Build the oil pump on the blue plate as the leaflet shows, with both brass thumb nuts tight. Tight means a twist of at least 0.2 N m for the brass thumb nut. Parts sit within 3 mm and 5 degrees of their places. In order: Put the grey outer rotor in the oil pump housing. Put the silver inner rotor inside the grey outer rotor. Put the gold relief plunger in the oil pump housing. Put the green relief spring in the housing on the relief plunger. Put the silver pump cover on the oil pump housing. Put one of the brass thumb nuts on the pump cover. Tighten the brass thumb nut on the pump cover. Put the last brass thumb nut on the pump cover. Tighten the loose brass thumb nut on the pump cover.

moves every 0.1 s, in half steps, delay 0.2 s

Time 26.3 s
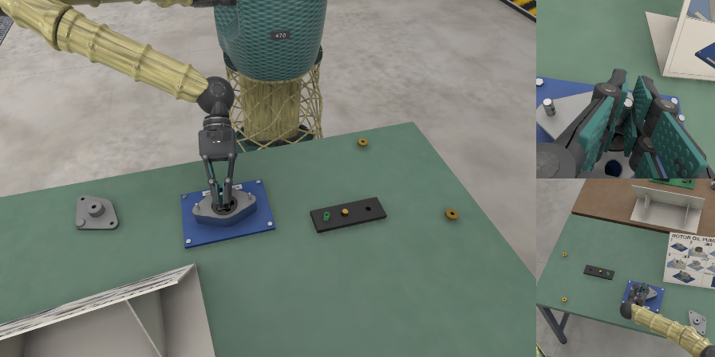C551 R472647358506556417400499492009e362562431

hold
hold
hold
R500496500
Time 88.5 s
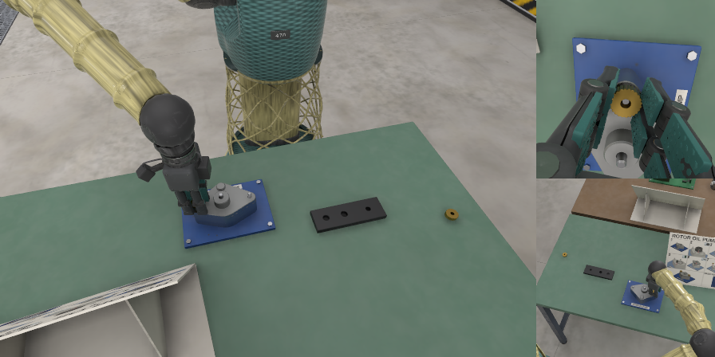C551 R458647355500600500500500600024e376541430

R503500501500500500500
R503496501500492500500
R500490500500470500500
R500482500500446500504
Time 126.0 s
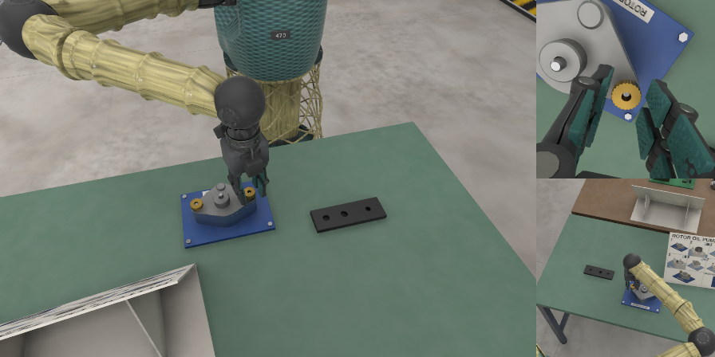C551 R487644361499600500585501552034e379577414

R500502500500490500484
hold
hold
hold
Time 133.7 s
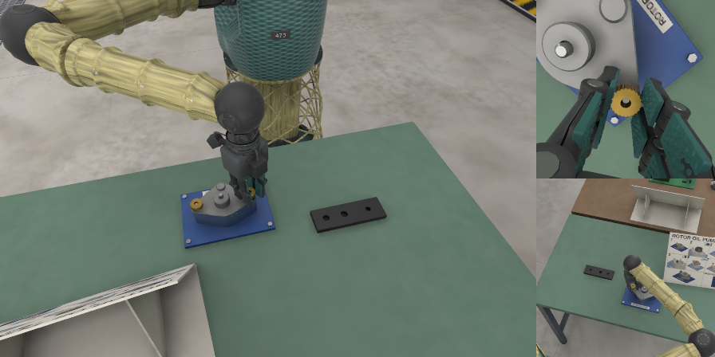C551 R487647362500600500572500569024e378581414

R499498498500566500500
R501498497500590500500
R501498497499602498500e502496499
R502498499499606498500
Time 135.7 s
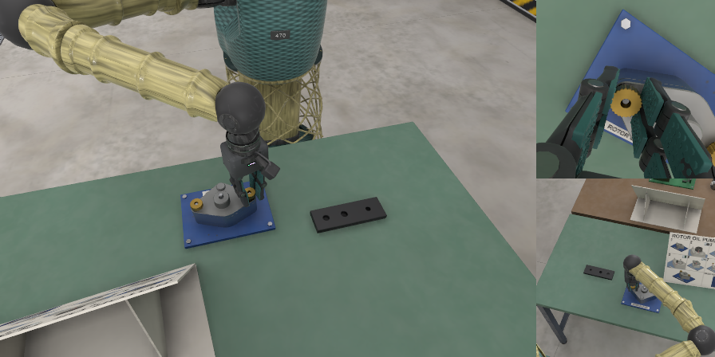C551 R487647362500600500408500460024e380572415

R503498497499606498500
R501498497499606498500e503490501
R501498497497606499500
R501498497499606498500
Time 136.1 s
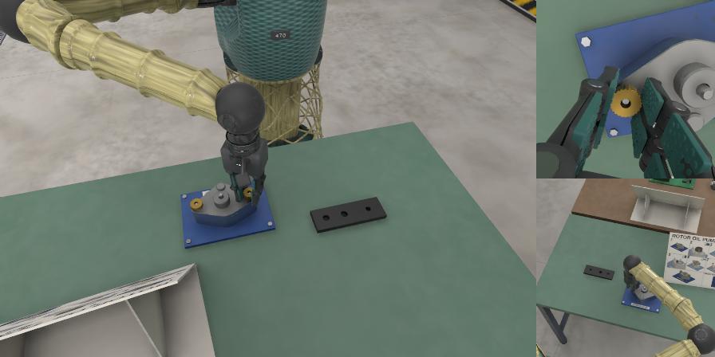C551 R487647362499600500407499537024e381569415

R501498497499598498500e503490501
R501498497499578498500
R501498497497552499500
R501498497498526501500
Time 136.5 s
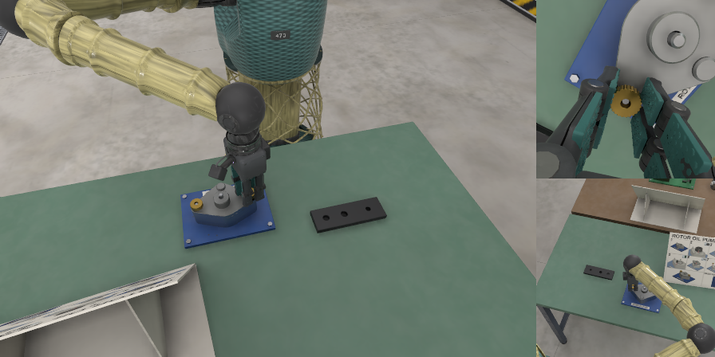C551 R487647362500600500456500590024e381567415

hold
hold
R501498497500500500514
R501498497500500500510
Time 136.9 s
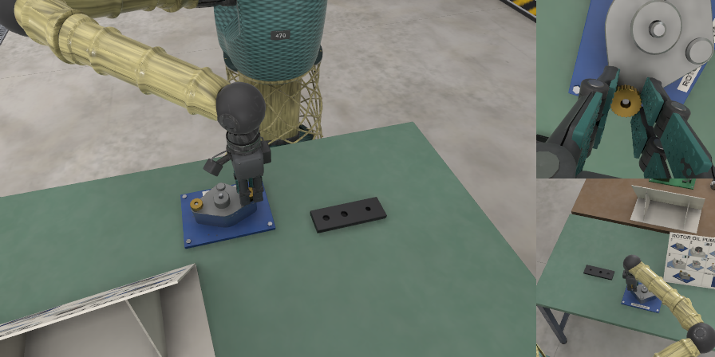C551 R487647362499600500471500596024e381566415

hold
hold
R502498499498498501500
R502492499498480501500
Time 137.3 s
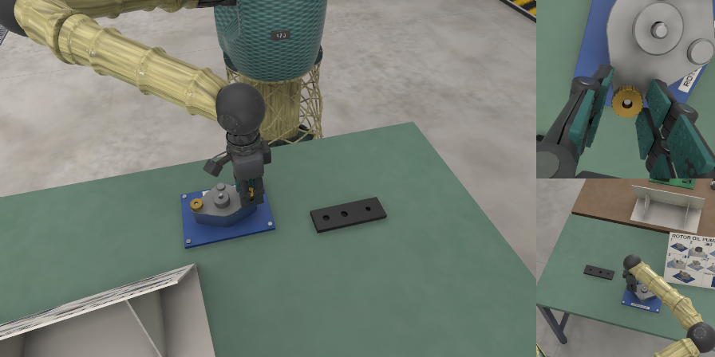C551 R487647361499600500471500596034e382566415

R501484502500454500504
R501482502500428500500e491506503
R500482500500406500500e494512500
R500488500501398502500e496512500
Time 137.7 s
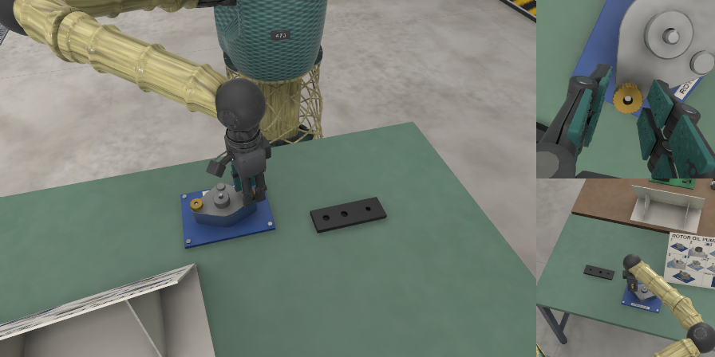C551 R487644361500600500449500586038e381565415

R501494502499396503500e497512499
R501500502499396503500
R500500500501396502500
R502500499501396502500e497518497
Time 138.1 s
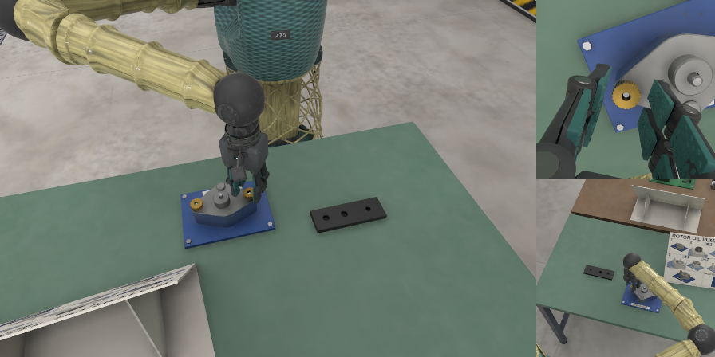C551 R487642361500600499404500527038e380568415

R502500499501396502500
R500500500499396503500
R501500502498396501500
R501500502500396500500e496514500
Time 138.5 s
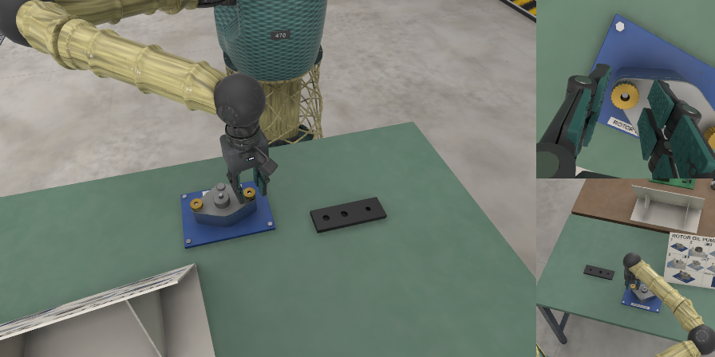C551 R487643361499600500413499451038e380571415

R500500500501396502500
R500500500501396502500
R501500502501396502500e497514499
R500500500499396503500
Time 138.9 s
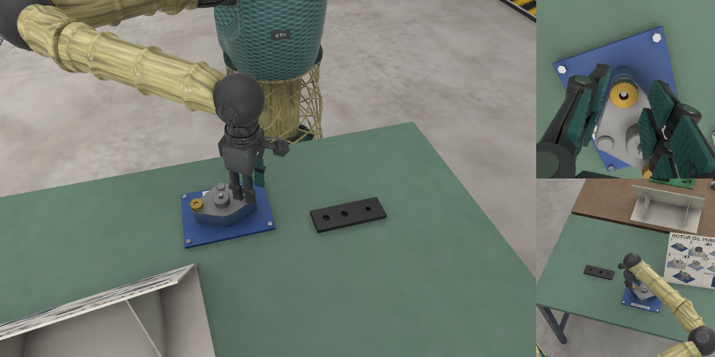C551 R487643361500600500473500404038e379573415

R500500500498396501500
R502498499501396502500e497512499
R501498502501396502500
R502500499501396502500
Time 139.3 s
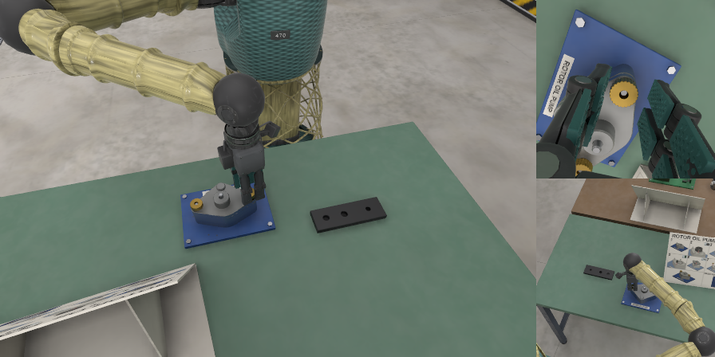C551 R487643361500600499549499413038e379575415

R500500500499396503500e501512497
R501500502499396503500
R501502502501396502496
R502506499500396500500
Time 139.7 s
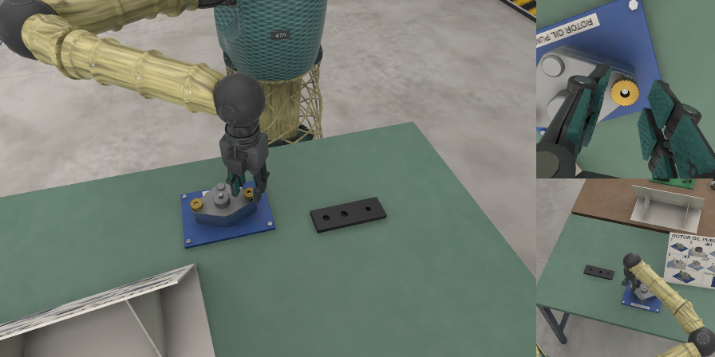C551 R487643361499600499596500473038e379577414

R502512499500396500500e497518499
R500518500499410503500e497518499
R500520500499430503500e499516498
R501512502501456502500
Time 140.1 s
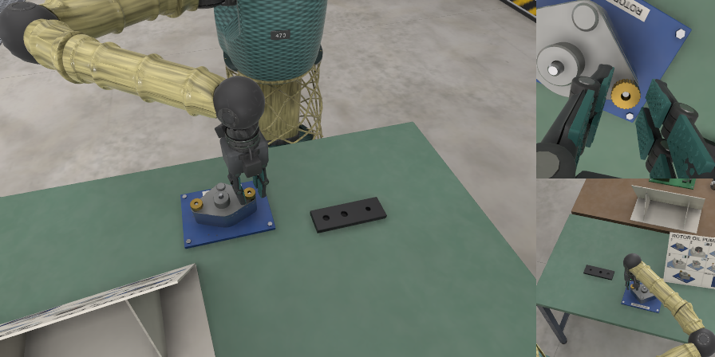C551 R487644361500600500588500548034e378580414

R501504502500482500484
hold
R500500500
hold
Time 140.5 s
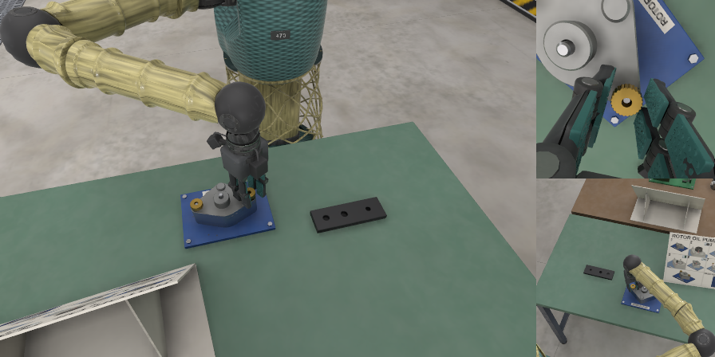C551 R487647362500600500571500570025e378582414

R499500498500502500500
R499500498500518500493
R499500498500542500504
R499500498500568500500
R499500498499588498500e502498499
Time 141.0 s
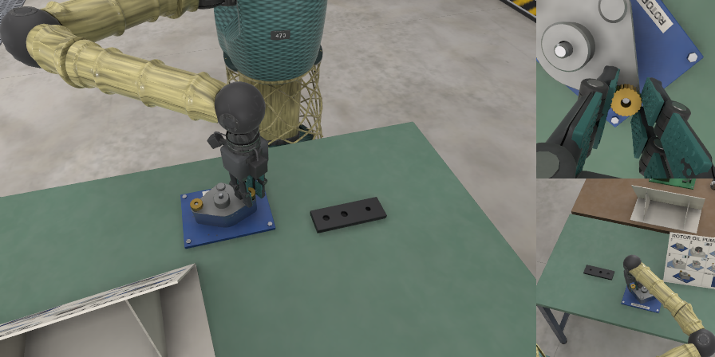C551 R487647362500600500575500566024e378582414

R500500500499600498500
R500500500499602498500
R502500499501602497500
R502500499501600497500e500500500
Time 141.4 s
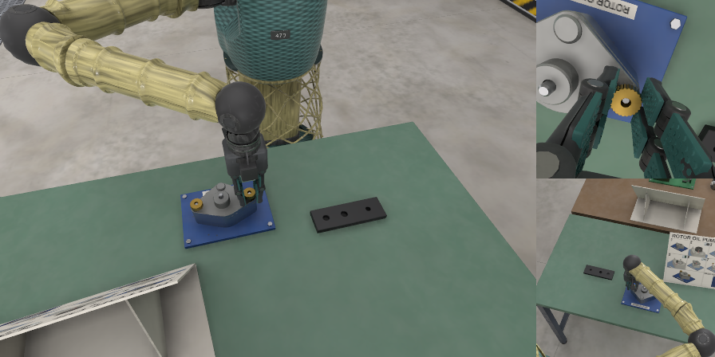C551 R487647362499600499599501512024e378581414

R502500499499600498500
R504500499499600498500
R504500499499600496500
R504500499499600496500e497494503
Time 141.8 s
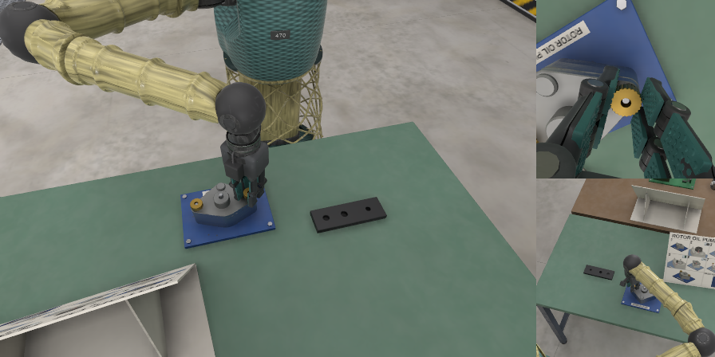C551 R487647362499600500580501440024e379579414

R504500499499600498500
R504500499499600498500e502498499
R504500499499600498500
R503500497497600499500
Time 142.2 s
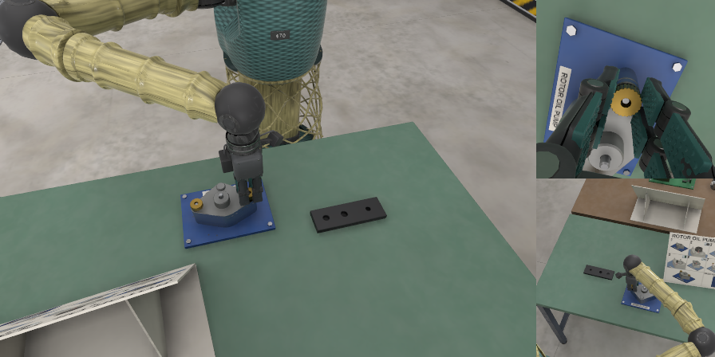C551 R487647362499600500517501402024e379577414

R503500497497600499500e499490503
R505500496497600497500
R505500496499600496500
R503500497499600498500e502496499
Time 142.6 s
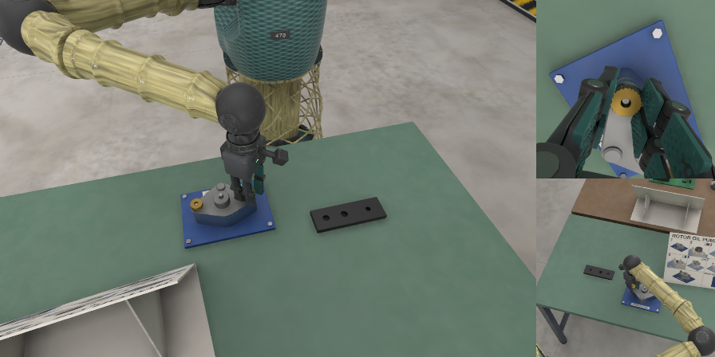C551 R487647362499600500445500416024e379575414

R503500497499600498500
R503500497497600499500
R503500497497602499500
R503500497499604498500e499490503
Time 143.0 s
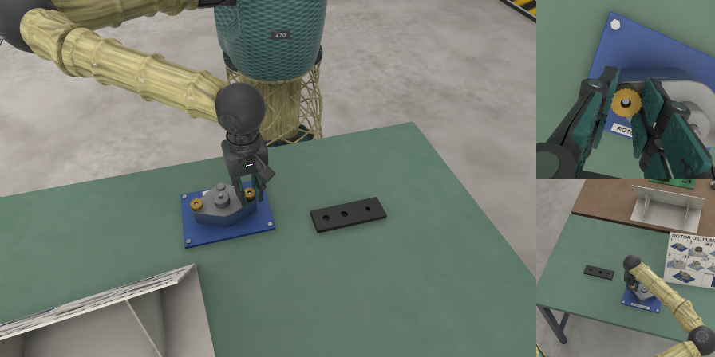C551 R487647362499600500403500476024e380574414

R501500497499604498500
R501500497499604498500e501492502
R501500497499604498500
R501500497497592499500
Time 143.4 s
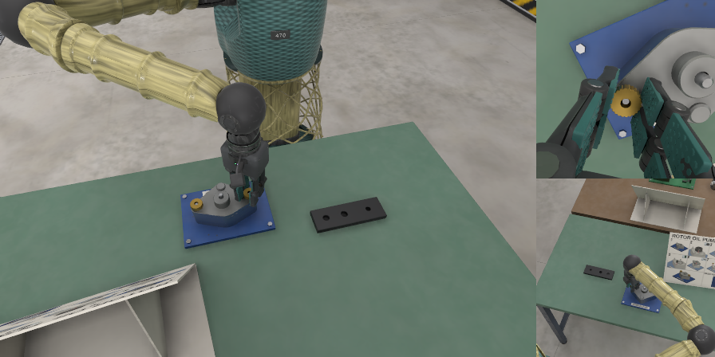C551 R487647362499600500414499551024e380571415

R501500497497574499500e499492503
R501500497497546499500
R501498497497518499500
hold
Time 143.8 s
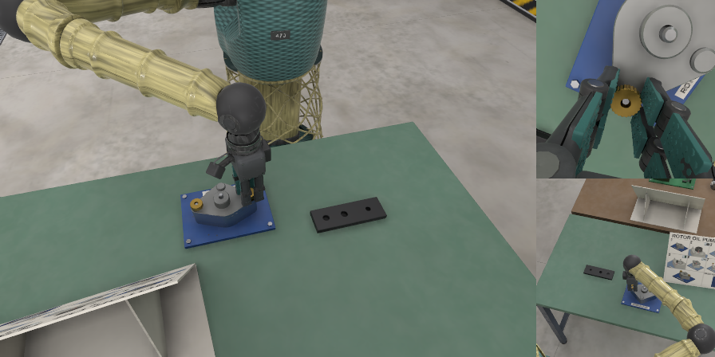C551 R487647362499600500465499594024e381569415

hold
R501498497498500501514
R501498497498500501510
hold
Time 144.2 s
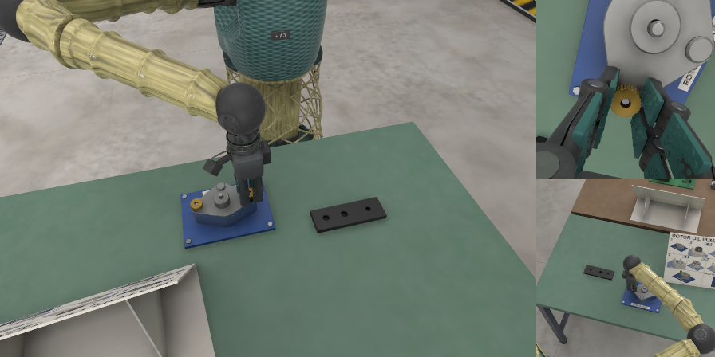C551 R487647362499600500473500596024e381568415

hold
R500498500499494498500
R502492499500472500500
R501484502500448500504
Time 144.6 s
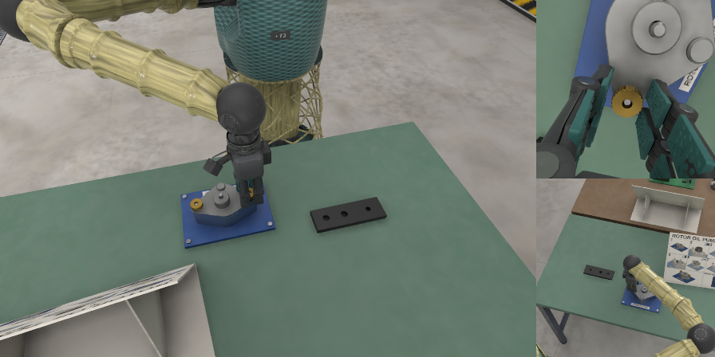C551 R487647361499600499473500596034e381568415

R503480501501424502500e496508499
R501482502501408502500
R500490500501402502500
R500496500498400501500
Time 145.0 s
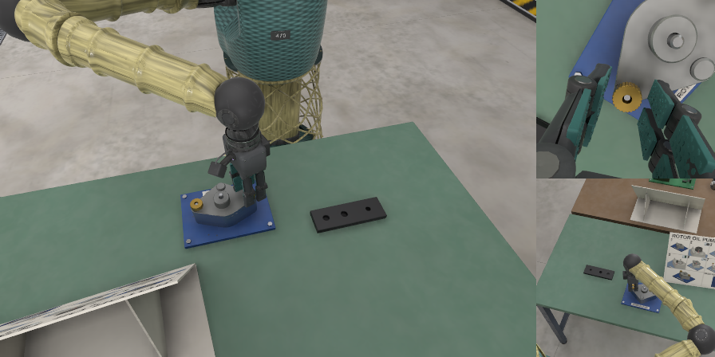C551 R487644361500600500441500581038e380569415

R500500500498400501500e497514499
R500500500501400502500
R500500500501400502500
R502498499499400503500e497514499
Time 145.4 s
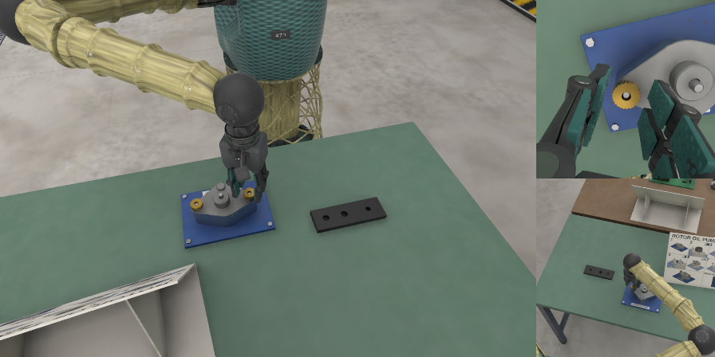C551 R487643361500600499402500519038e379570415

R501500502499400503500
R501500502501400502500
R500500500501400502500
R500500500500400500500e497514499
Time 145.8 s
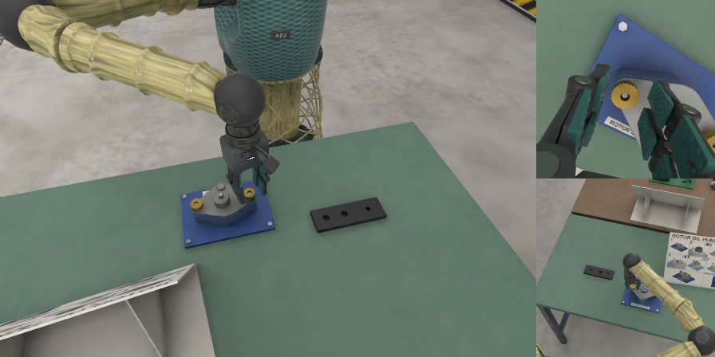C551 R487643361499600499416499446038e379573415

R500500500500400500500
R500500500499400503500
R503500501499400503500e499512498
R503500501501400502500
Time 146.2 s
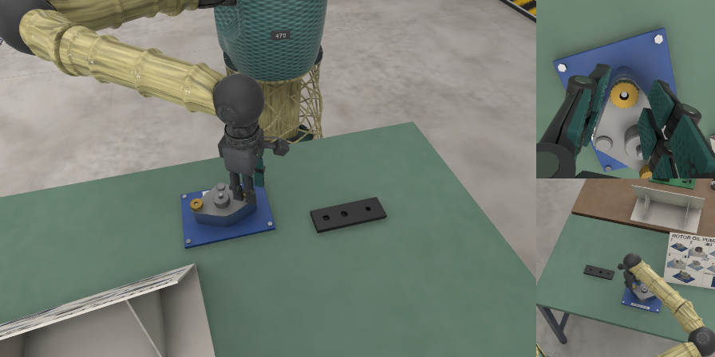C551 R487643361500600500476500403038e379575415

R500500500501400502500
R500498500501400502500e497512499
R501498502501400502500
R500500500499400503500
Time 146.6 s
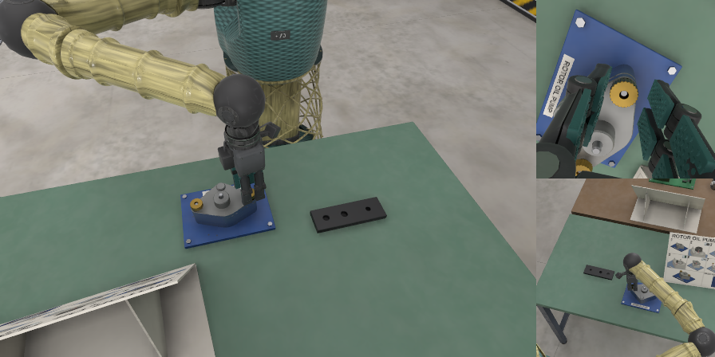C551 R487643361500600500549500413038e379577414

R502500499498400501500
R503500501500400500500e501514497
R500502500501400502496
R500508500499400503500
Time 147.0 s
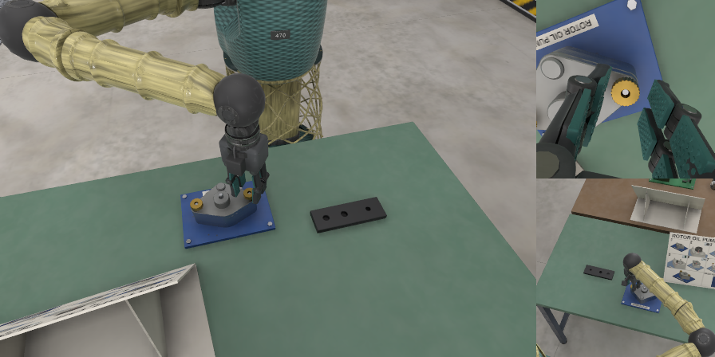C551 R487643361500600499595500470038e378579414

R500512500499402503500
R501516502501414502500e499516498
R502518499501432502500e497518499
R500514500500460500500
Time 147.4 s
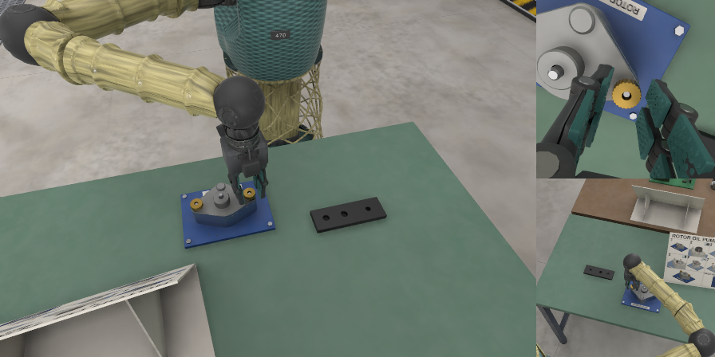C551 R487644361500600499590501543034e378581414

R500504500500486500478
hold
hold
hold
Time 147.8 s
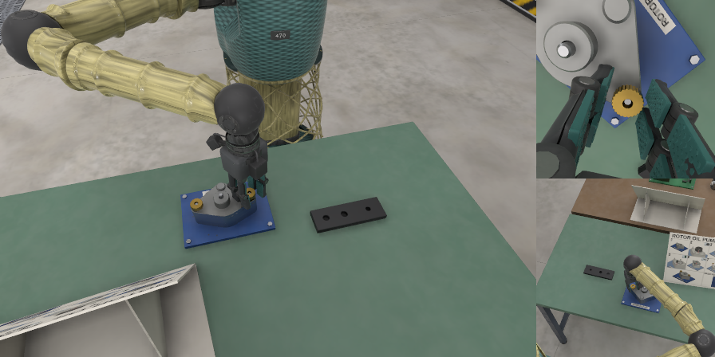C551 R487647361500600500571500570031e378583414

hold
R499500498498520501500
R499500498500544500500
R499500498499572498500
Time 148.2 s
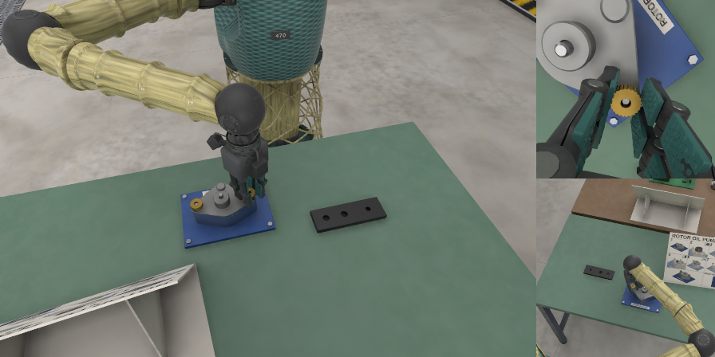C551 R487647362500600500572500569024e378583414

R499500498499594498500e502500499
R499500498499602498500
R501500497499604498500
R501500497499606498500
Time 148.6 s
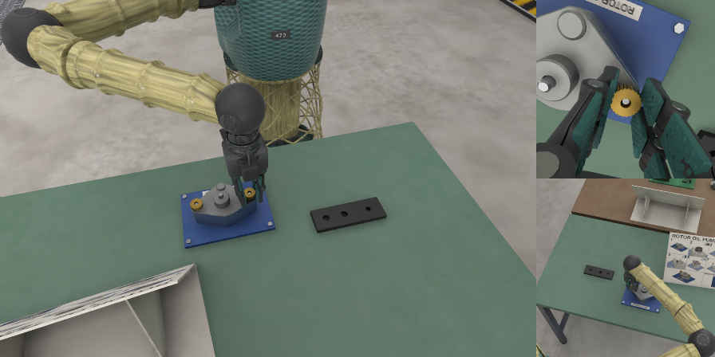C551 R487647362499600500598501519024e378583414

R501500497499606498500e500500500
R504500499499606496500
R504500499499606496500
R504500499499606496500
